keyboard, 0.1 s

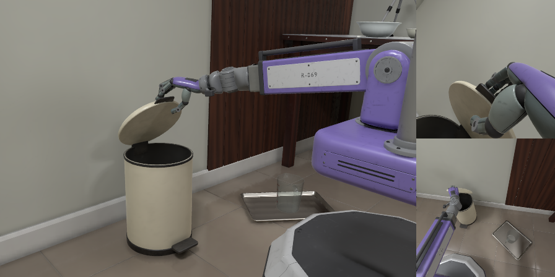R -131 250 1219, -59 79 17, -76 -61 20, 50, tips 15 15 122, 21 80 123, 4 80 123, -12 81 119, -27 82 106. Camera 787, 1 29 96, 100 -3 0

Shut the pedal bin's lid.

> d9 f17 s9 q2 j1
